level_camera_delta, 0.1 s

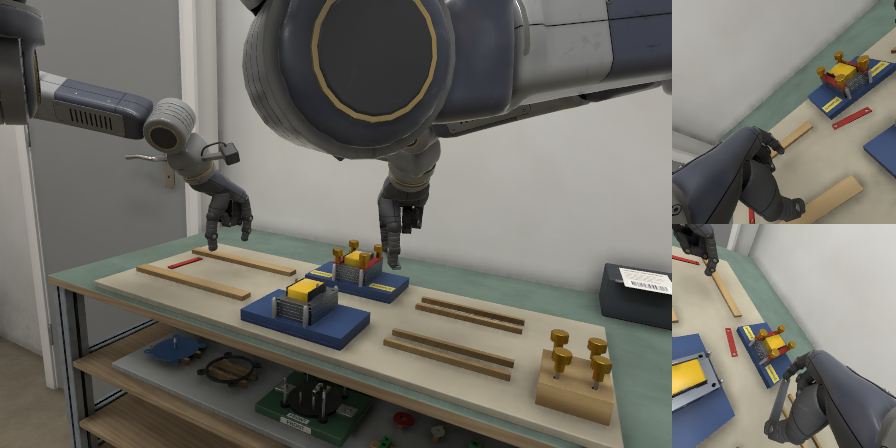R 96 204 685, 2 100 -1, -1 1 100, 43, tips 15 8 125, 16 86 125, 7 45 62, -10 42 56, -22 41 51. L -191 227 801, 0 100 -1, -51 -1 -86, 46, tips 16 -5 124, 15 -88 126, 6 -44 74, -10 -40 66, -22 -39 60. Base. Camera 329, 1 23 97, 100 -4 0

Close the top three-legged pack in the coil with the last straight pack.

R444498498501518500485t501521498i501478498m500500500r500500500l500500500 L453506541500500500499t500500500i500500500m500500500r500500500l500500500 B500500500
